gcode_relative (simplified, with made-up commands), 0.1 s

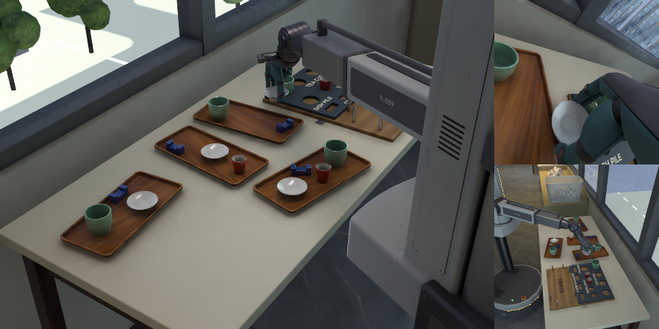R 807 -76 910, 0 1 -100, 97 -26 0, 64, tips 15 7 122, 24 86 123, 6 87 123, -8 28 64, -17 31 56. Base. Camera -565 811 1755, 72 -42 -56, -51 -86 -2

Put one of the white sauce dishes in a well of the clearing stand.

G91 G1 X0.9 Y-24.9 Z-0.1 A-0.2 B0.0 C0.0 S49.3
